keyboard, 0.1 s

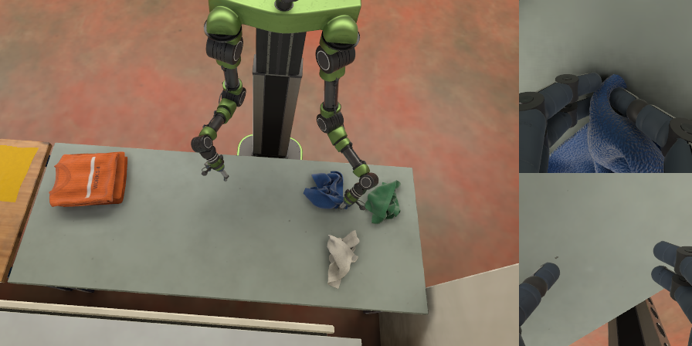R -182 1655 729, 0 100 -1, -77 0 63, 80, tips 0 -49 146, 12 48 147, -12 48 147. L 480 1783 611, 0 100 0, -82 0 -58, 7, tips 0 12 143, 12 -12 146, -12 -13 146. Base. Camera 2599, 1 91 40, 100 -2 0

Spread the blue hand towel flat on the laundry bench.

L> d1 r1 x4
